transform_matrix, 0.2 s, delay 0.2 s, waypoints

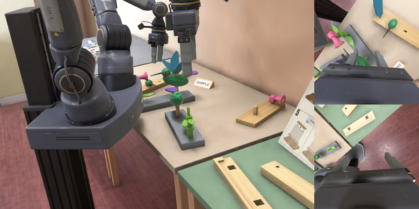R 405 -330 401, 0 0 -100, 0 -100 0, 110. L 172 432 191, -14 -15 -98, 25 95 -18, 51. Base. Camera 490 -1111 633, -20 90 -39, 98 17 -10
right matrix: 1.000 0.000 -0.002 0.405 0.000 -1.000 0.001 -0.330 -0.002 -0.001 -1.000 0.401; gripper: 0.110
left matrix: -0.958 0.251 -0.142 0.172 0.271 0.951 -0.149 0.432 0.097 -0.181 -0.979 0.191; gripper: 0.051
base: 0.000 0.000 0.000

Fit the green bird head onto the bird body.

right matrix: 1.000 0.000 -0.001 0.406 0.000 -1.000 0.001 -0.331 -0.001 -0.001 -1.000 0.400
left matrix: -0.906 0.386 -0.176 0.149 0.414 0.895 -0.168 0.480 0.093 -0.225 -0.970 0.173
base: 0.001 0.000 -0.001
